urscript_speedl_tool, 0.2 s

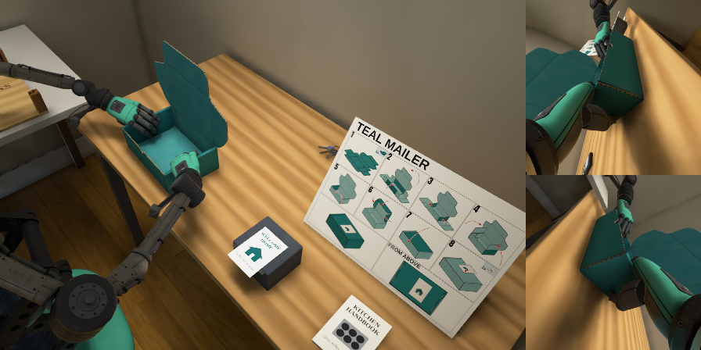R -193 824 773, 22 83 51, -55 -32 77, 4, tips 12 39 122, 22 55 123, 5 60 124, -12 64 122, -27 72 109. L -359 827 964, 54 83 15, -70 34 62, 3, tips 8 -44 123, 21 -60 123, 5 -66 124, -13 -71 122, -29 -83 109. Base. Camera 848, 0 73 69, 100 0 0

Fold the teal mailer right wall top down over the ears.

speedl(in_tool([-0.020, -0.018, 0.007, -0.06, 0.03, -0.09]), a=5) # right
rq_move(254) # right
set_thumb([0.000, 0.000, 0.000]) # right
set_index([0.000, 0.000, 0.000]) # right
set_middle([0.000, 0.000, 0.000]) # right
set_ring([0.000, 0.000, 0.000]) # right
set_little([0.000, 0.000, 0.000]) # right
speedl(in_tool([0.015, -0.018, 0.000, -0.05, -0.04, -0.09]), a=5) # left
rq_move(255) # left
set_thumb([0.000, 0.000, 0.000]) # left
set_index([0.000, 0.000, 0.000]) # left
set_middle([0.000, 0.000, 0.000]) # left
set_ring([0.000, 0.000, 0.000]) # left
set_little([0.000, 0.000, 0.000]) # left
set_base([0.000, 0.000, 0.00])
